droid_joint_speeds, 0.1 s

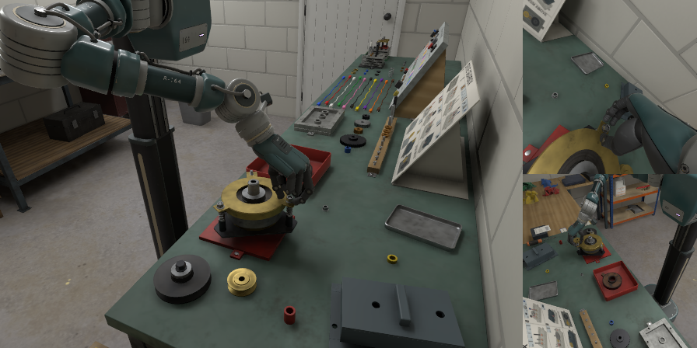R joints 80 72 -106 115 40 -47 64, 504 -273 123, 0 -1 -100, 100 3 0, 21, tips 15 29 124, 24 64 125, 6 65 125, -10 41 66, -21 40 59. Torso joints 827. Base. Camera 713 -848 534, -37 78 -51, 91 42 -2

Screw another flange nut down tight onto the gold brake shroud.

[0.19, 0.06, -0.19, -0.30, 1.18, 0.68, -1.93, 0.78, 0.000, 0.000, 0.000, 0.000, 0.000, 0.000, 0.000, 0.000, 0.000, 0.000, 0.000, 0.000, 0.000, 0.000, 0.000, 0.000, 0.000, 0.000, 0.00]
